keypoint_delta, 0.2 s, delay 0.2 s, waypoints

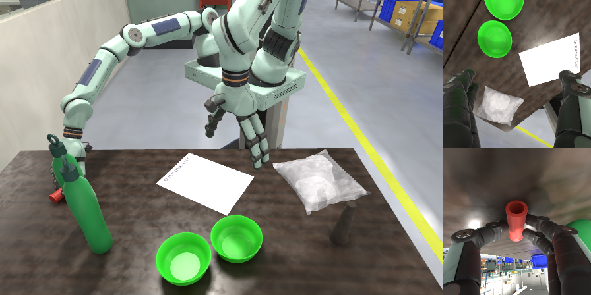R -551 688 688, -18 80 -57, 88 -12 -45, 27, tips 0 -27 176, 15 22 178, -15 21 177. L 28 433 587, 0 100 0, -71 0 71, 152, tips 0 92 177, 15 -91 178, -15 -91 178. Camera 715, -1 60 80, 100 1 0

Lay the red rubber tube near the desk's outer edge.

R499476501513497492487501506t500509498i500492498m500492498 L500500500
